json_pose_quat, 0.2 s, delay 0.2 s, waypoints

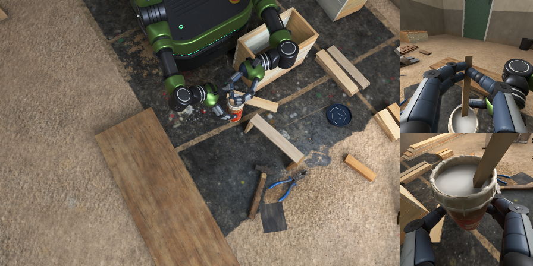R 553 -135 206, 64 58 -50, 67 -74 0, 56, tips 0 -36 144, 12 36 147, -12 38 146. L 573 -168 369, 42 -90 -11, -91 -43 -1, 1, tips 0 10 143, 12 -7 145, -12 -10 146. Camera 847 -480 1233, -26 16 -95, 53 85 0
{"right": {"position": [0.553, -0.135, 0.206], "rotation": [0.182, -0.809, -0.310, -0.466], "gripper": 0.056, "thumb": [0.000, -0.036, 0.144], "index": [0.012, 0.036, 0.147], "middle": [-0.012, 0.038, 0.146]}, "left": {"position": [0.573, -0.168, 0.369], "rotation": [0.355, 0.628, -0.402, 0.564], "gripper": 0.001, "thumb": [0.000, 0.010, 0.143], "index": [0.012, -0.007, 0.145], "middle": [-0.012, -0.010, 0.146]}}

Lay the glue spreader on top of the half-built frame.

{"right": {"position": [0.552, -0.135, 0.207], "rotation": [0.180, -0.809, -0.309, -0.467], "gripper": 0.042, "thumb": [0.000, -0.002, 0.133], "index": [0.012, 0.006, 0.138], "middle": [-0.012, 0.008, 0.139]}, "left": {"position": [0.571, -0.167, 0.469], "rotation": [0.370, 0.609, -0.393, 0.581], "gripper": 0.000, "thumb": [0.000, 0.002, 0.141], "index": [0.012, -0.003, 0.144], "middle": [-0.012, -0.004, 0.143]}}
